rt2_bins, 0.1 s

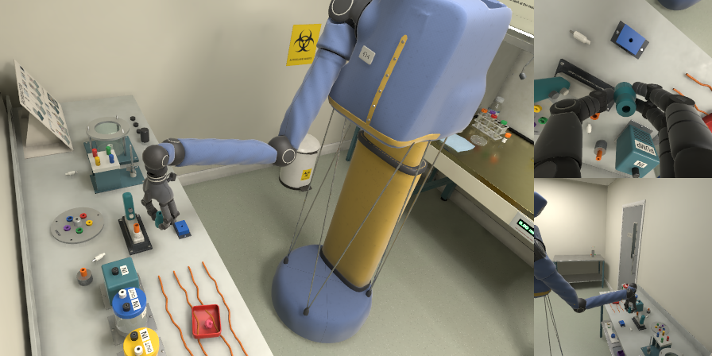R 854 -169 121, -1 2 -100, -36 93 2, 25, tips 0 -24 176, 15 24 177, -15 24 178. Base. Camera 1231 767 1137, -52 -58 -62, -81 57 14

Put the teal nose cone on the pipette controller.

0 134 125 132 128 128 165 238 128 128 128 128 128 128 128 128 128 128 128 128
